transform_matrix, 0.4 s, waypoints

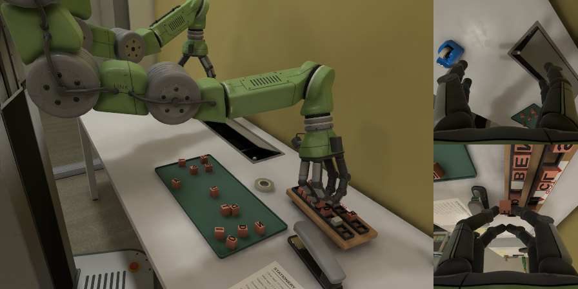R 603 -259 99, 10 -44 -89, 97 25 -2, 16, tips 18 -16 146, 18 15 147, -18 7 144, -18 -7 144. L 409 422 162, 0 0 -100, 86 -50 0, 126, tips 18 74 147, 18 -74 147, -18 -74 147, -18 74 147. Base. Camera 233 -717 504, 21 85 -48, 98 -21 6
right matrix: -0.225 0.969 0.099 0.603 0.861 0.245 -0.445 -0.259 -0.455 -0.015 -0.890 0.099; gripper: 0.016; thumb: 0.018 -0.016 0.146; index: 0.018 0.015 0.147; middle: -0.018 0.007 0.144; ring: -0.018 -0.007 0.144
left matrix: 0.502 0.865 0.000 0.409 0.865 -0.502 0.000 0.422 0.000 0.000 -1.000 0.162; gripper: 0.126; thumb: 0.018 0.074 0.147; index: 0.018 -0.074 0.147; middle: -0.018 -0.074 0.147; ring: -0.018 0.074 0.147
base: 0.000 0.000 0.000

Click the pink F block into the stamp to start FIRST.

right matrix: -0.193 0.977 0.095 0.672 0.867 0.215 -0.449 -0.314 -0.459 -0.004 -0.888 0.095; gripper: 0.001; thumb: 0.018 -0.010 0.144; index: 0.018 0.005 0.143; middle: -0.018 0.006 0.143; ring: -0.018 -0.006 0.143
left matrix: 0.502 0.865 -0.001 0.409 0.865 -0.502 0.000 0.421 -0.001 -0.001 -1.000 0.161
